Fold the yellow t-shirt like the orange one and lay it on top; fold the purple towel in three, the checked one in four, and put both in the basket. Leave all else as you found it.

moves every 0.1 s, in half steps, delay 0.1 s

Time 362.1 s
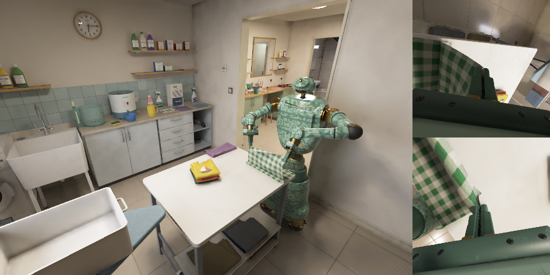C524 R585667585499595469406488469002e591643668 L630668523455582464436442449002e720611513

R482522485496506501500 L484522485
R508534501502496502500 L508534501
R526538516508488503500 L526538516
R533536523512482502500e511522510 L535538524
R538536526512480502500e509520509 L538536526502500498500
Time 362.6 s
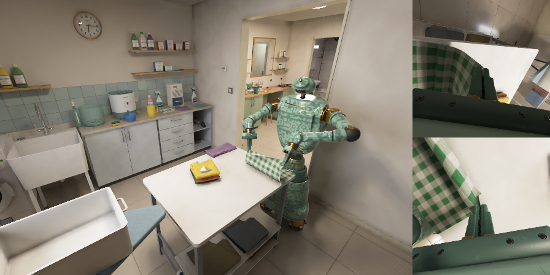C524 R584675584498595469406487468002e594647667 L629676522454581464436441450002e718614514

R538536526512480502500 L538536526503500496500
R536536528514482502500 L536536526503500496500
R536536528514482502500 L536536526503500496500
R532534525512482502500 L535534524
R531532523510484502500 L531532523503500496500
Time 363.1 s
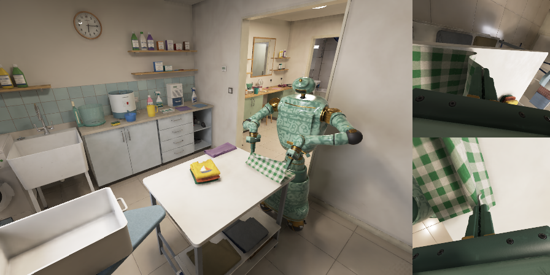C524 R594684591500598480414490451002e596651670 L639686528456583465435444449002e722619513

R529530521510486502500 L529530521503500496500
R529530521510486502500 L529530521503500496500
R529530521510484502500 L531530521
R529530523510484502500 L531530521502500498500
R529530523510486502500 L529530521503500496500
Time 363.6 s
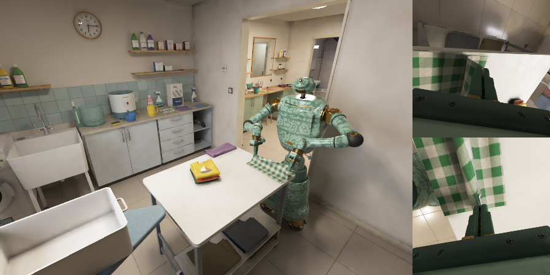C524 R600692595501599487420493440002e597654672 L646693533458584467434446448002e725624513

R529530523510486502500 L529532523503500496500e506510501
R531530523510486502500 L531532523503500496500
R533530523510486502500 L533530523
R532530525510486502500 L534530526502500498500
R531528523508486501500e513518506 L531528523
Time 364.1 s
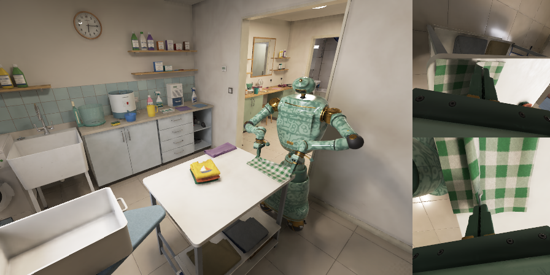C524 R609701602501600497430498429002e599657674 L655702540460586468432449447002e727628514

R520518515 L520518513
hold
hold
hold
hold
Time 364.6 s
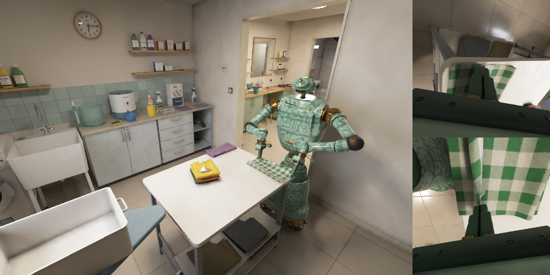C524 R613704604500600499433500426002e601660675 L658705542460586469432450446002e729631515

hold
L500500500
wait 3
R489484494498504500500 L489482494
R478468486494510499500 L478468486
R472460483492512499500 L473460482498500502500
R474462484492512499500 L475460482
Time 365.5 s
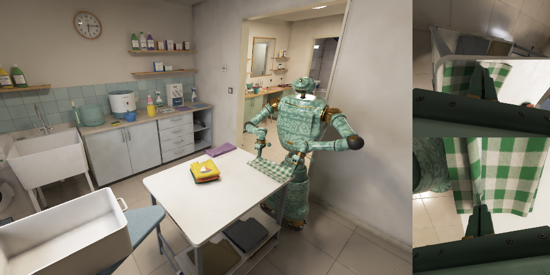C524 R611702603501600498432499427002e600658674 L656703541460586469432450446002e728629514

R475460482492512499500 L475458482
R475462482492514499500 L475460482500500502500
R474460484492514499500 L473460482
R474460484492512499500 L475460482498500502500
R473460482490514498500 L475460482497500504500
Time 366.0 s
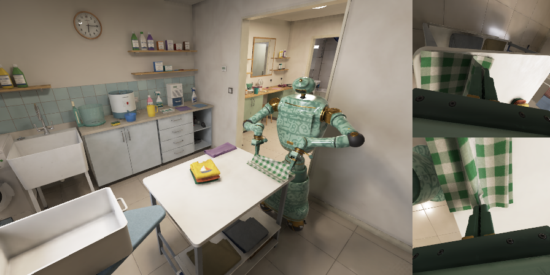C524 R603691598502600490423495437002e596653673 L649692536459585468433448447002e726623513

R473460480490516498500 L475460482497500504500
R471458479490518498500 L475462482497500504500e490474498
R473460480488518498500e495490493 L473460482497500504500
R471460479488518498500e497492493 L473460482497500504500
R473460480488516498500 L475460480497500504500
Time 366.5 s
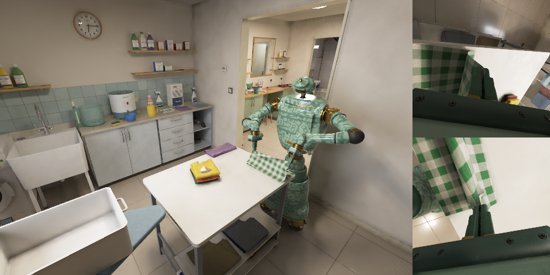C524 R596680593501598481414491449002e594648671 L641682531457583466435445448002e724617513

R473458480488516500500 L475460480497500504500
R473460480490518500500 L475462482497500504500
R471458479490518498500 L475460482
R471458479488516498500 L473460482497500504500
R467464477488518498500 L469466477495500503500
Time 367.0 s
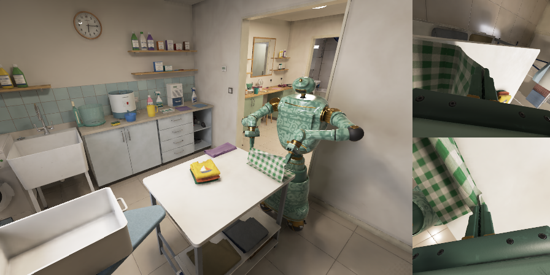C524 R589671588499596473408488463002e592644669 L635673526455582464436442449002e722613513

R464472472488520498500 L466472474495500503500
R458474469486522498500 L464474474497500504500
R458474469486520498500 L466474474497500506500
R460472469486520498500 L466474474495500505500
R462474472486520500500 L468476475
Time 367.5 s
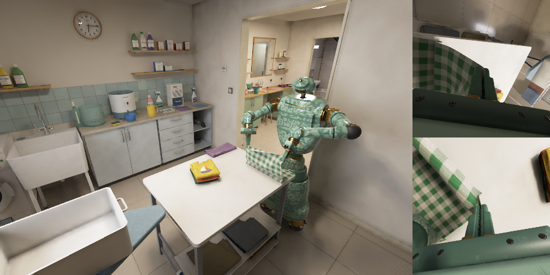C524 R578662580496592462402488482002e592642665 L625665519452579462438439451002e717610514

R475484482 L478484484498500502500
R491494494
R502498500500502500500 L502498502500500502500
hold
hold
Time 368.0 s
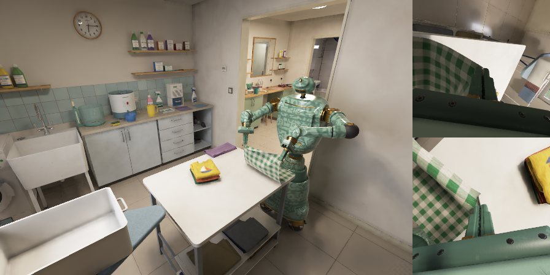C524 R573659576492590457401487492002e592640663 L621661516451578461439437452002e715610514

L500500500
hold
hold
R489512492498502500500 L489512492
R476526482 L476526482
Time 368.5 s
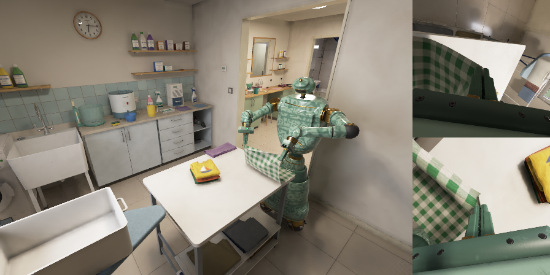C524 R573659576492590457401488492002e592640663 L621662516450578461439437452002e715610514

R469534477498504500500e516516478 L470534475
R471532477 L471532475
R482534485498502502500 L484534487
R491536494 L493534495
R496538497 L496536497
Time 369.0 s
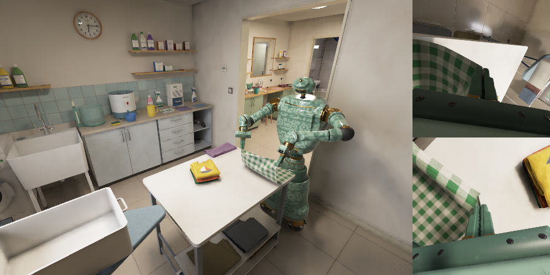C524 R567667571492589456401488494002e595643658 L614670510451578461439437452002e710614516

R500536500 L498532500
R511520508502496500500 L509518507
R524502518506492501500 L520500513500500500500
R531490523508490501500 L527490518500500498500
R530490525508488501500 L527490520e515486494
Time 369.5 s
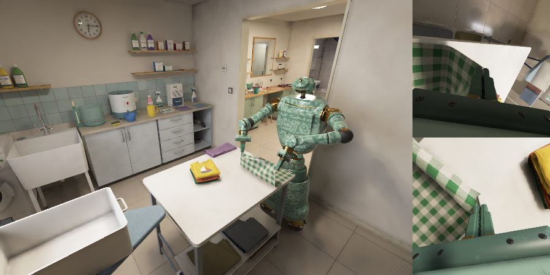C524 R568674572492590457401487491002e596647660 L615676511450578461439437452002e711618516

R529492525508488501500 L525492518502500498500
R529492523508488501500 L524490518
R532490525508488501500 L527490520502500498500
R534486526508488501500 L529486521
R534486528510488502500 L529484523503500496500
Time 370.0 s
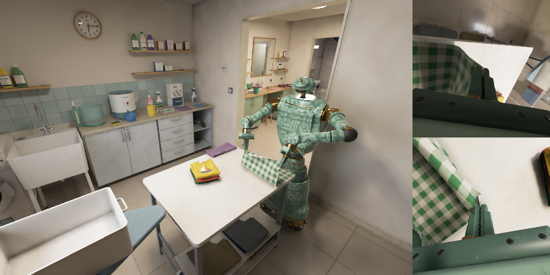C524 R576671578495592462403487480002e595646664 L622674516451579462438438451002e715615515

R532486527510486502500 L529484523
R532486525510486502500 L529486523503500496500
R532486525510486500500 L529488521
R533500523510484500500 L529500519
R529514521510484502500 L527514520502500498500
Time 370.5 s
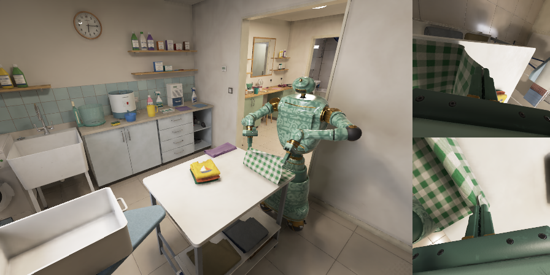C524 R585668585498595469406487467002e592643668 L630670522453580463437441450002e720613513

R527522520512482502500 L527524520503500496500
R527524520512482502500 L527526518
R529528521512484502500 L529530519502500498500
R531534521510484502500 L531532521503500496500
R531536521510484502500e509522506 L531534523
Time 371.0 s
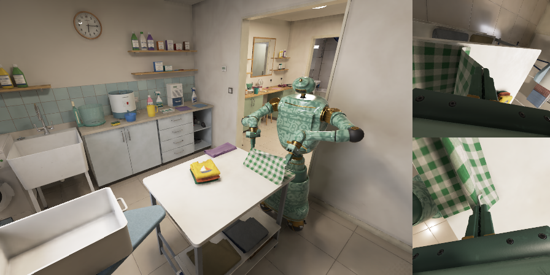C524 R592674590500598479412490453002e592644669 L637676527455582465436443449002e723616513

R529536523510484502500 L531536523503500496500e506514501
R531536523510484502500 L531536523503500496500e508512499
R531534523510484502500 L531536521503500496500e508514501
R531536523512486502500 L531536521e510518502
R529534523510486502500 L531536521503500496500
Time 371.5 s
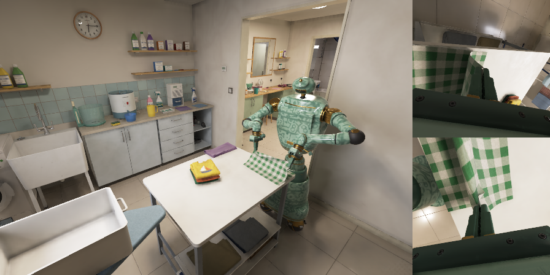C524 R600683596501599487420493440002e594650671 L645685533457584466434446448002e725620513

R527534520508488501500 L529534521
R525532520508490501500 L525532520502500498500
R525530518506490501500 L525532520502500498500
R525530518506490501500 L525530518
R525532520506492501500 L525530518502500498500
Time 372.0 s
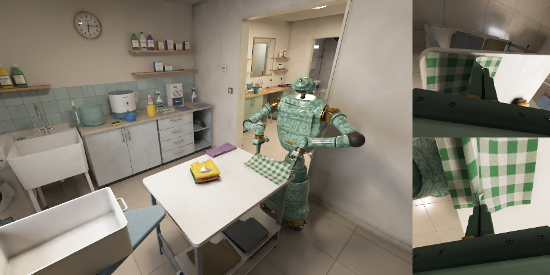C524 R607691600501600494427497432002e597653673 L651693538459585468433448447002e728625513

R525532520506492503500 L525530518
R525530520506492501500 L527530518503500496500
R524528518506492501500 L525528518
R514518512504494501500 L514518512
L505506505
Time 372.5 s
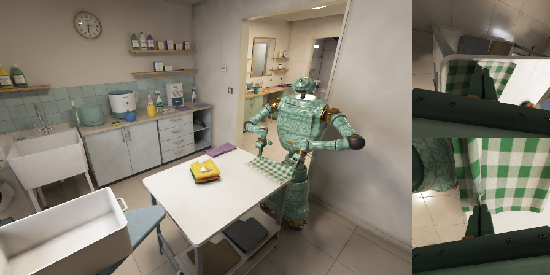C524 R613699605500600499432499427002e599658675 L658701542461587469432450446002e730629514

hold
hold
R507510505 L507508505
R514520512 L512516512
R518524517 L518520515
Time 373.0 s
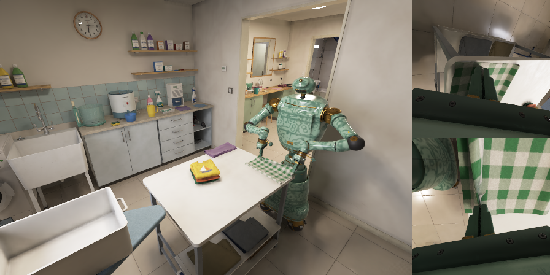C524 R616703607500600500433500425002e600658676 L660704544461587469432450446002e730630515

R516520517 L518520515
R514520514e514518514 L516518513
R512518512 L513512510
R511516510 L511512510
R509514509 L511510508e498504502
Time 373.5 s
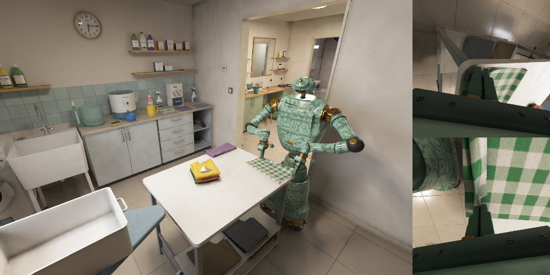C524 R619708610500600500433500425002e603663679 L664708547461587469432450446002e731634516

R507510507 L507506505
L504502503
hold
hold
R498496500 L491488493
R492484497 L482476487
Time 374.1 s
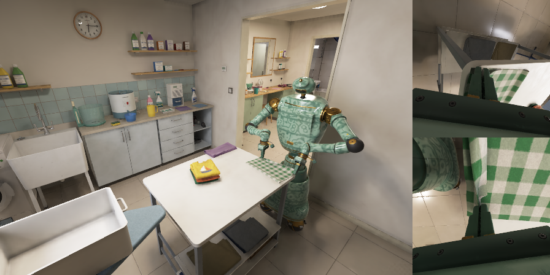C524 R620708611500600499433499426002e604663680 L665710548461586469432450446002e731635516

R489476494 L478470482
R489470494 L478470482
R489468494 L478468482
R489468492500500500500 L478468484
R482464487498504500500 L475464482
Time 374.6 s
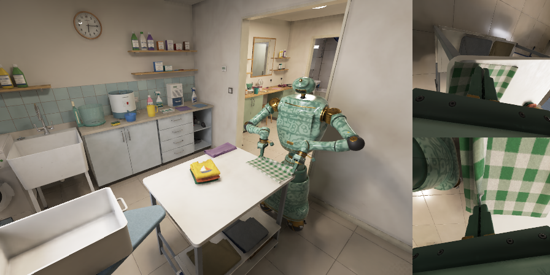C524 R618702609500600500433500425002e600659678 L660703544461587469432450446002e730630514

R473460482496506499500 L471460479498500502500
R467460481496508499500 L467458477
R467460481496508499500 L467460477
R467458479494508499500 L467458477500500502500
R467458479494508499500 L469458477
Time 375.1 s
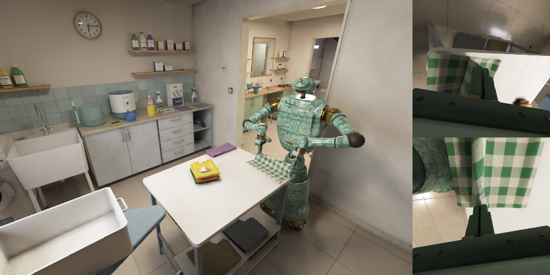C524 R611692605501600497430498429002e596653675 L652693539460586468432449447002e727624513

R469460481494508499500e492482489 L469458477498500502500e486472498
R469460481496508499500 L467458479498500502500e486474498
R467458479496508501500 L467458479498500502500e484474499
R471460481496508501500 L471460479498500502500
R483474489496506499500 L489474490
